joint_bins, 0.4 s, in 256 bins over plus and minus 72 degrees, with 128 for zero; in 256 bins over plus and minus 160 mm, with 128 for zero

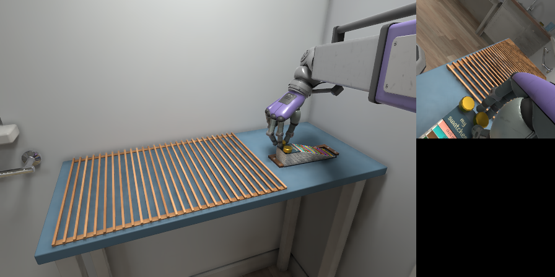R joints 24 80 269 30 -103 -126, 684 -194 63, 0 0 -100, -22 97 0, 17, tips 16 31 121, 24 64 123, 6 64 123, -8 29 64, -17 31 56. Torso joints 692. Base. Camera 147 208 396, 84 -29 -45, -33 -94 -1

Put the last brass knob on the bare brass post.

131 127 105 137 144 151 7 128 128 128 128 128 128 128 128 128 128 128 128 128 128 128 128 128 128 128
